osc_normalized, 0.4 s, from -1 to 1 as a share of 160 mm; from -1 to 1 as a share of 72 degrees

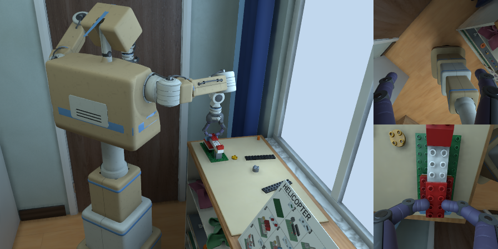R 453 -306 961, 0 0 -100, -69 73 0, 17, tips 0 -17 130, 0 16 131. L 374 167 1181, 0 0 -100, 0 -100 0, 126, tips 0 75 146, 0 -74 147. Base. Camera -1020 -885 1857, 79 40 -46, 46 -89 3

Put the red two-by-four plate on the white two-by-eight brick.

[-0.002, -0.003, -0.020, 0.004, 0.000, -0.003, 0.97, 0.000, 0.000, 0.000, 0.000, 0.000, 0.000, 0.000, 0.000, 0.000, 0.000, 0.000, 0.000, -1.00, 0.000, 0.000, 0.000, 0.000, 0.000, 0.000, 0.000, 0.000, 0.000]
